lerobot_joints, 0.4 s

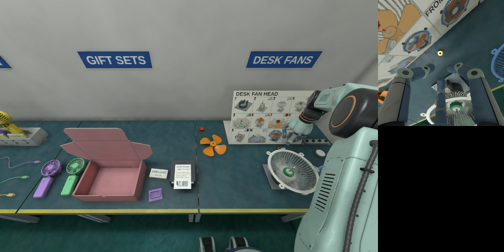R joints 32 42 74 5 58 125, 496 -319 113, -1 1 -100, -93 -36 1, 28, tips 0 -23 146, 19 11 147, -19 11 146. Torso joints 261. Base. Camera 53 210 708, 67 0 -74, 0 -100 0
{"j1.pos": 32.0, "j2.pos": 41.8, "j3.pos": 73.9, "j4.pos": 5.2, "j5.pos": 57.9, "j6.pos": 124.6, "grip.pos": 20, "thumb_x.pos": 0.0, "thumb_y.pos": -22.5, "thumb_z.pos": 146.5, "index_x.pos": 18.9, "index_y.pos": 11.3, "index_z.pos": 146.6, "middle_x.pos": -19.1, "middle_y.pos": 11.1, "middle_z.pos": 146.4, "t1.pos": 260.8, "forward.pos": 0.0, "left.pos": 0.0, "turn_left.pos": 0.0}

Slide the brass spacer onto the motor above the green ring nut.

{"j1.pos": 31.4, "j2.pos": 48.2, "j3.pos": 72.8, "j4.pos": 5.4, "j5.pos": 51.9, "j6.pos": 113.3, "grip.pos": 20, "thumb_x.pos": 0.0, "thumb_y.pos": -22.6, "thumb_z.pos": 146.5, "index_x.pos": 19.2, "index_y.pos": 11.6, "index_z.pos": 146.7, "middle_x.pos": -19.4, "middle_y.pos": 11.2, "middle_z.pos": 146.5, "t1.pos": 260.8, "forward.pos": 0.0, "left.pos": 0.0, "turn_left.pos": 0.0}
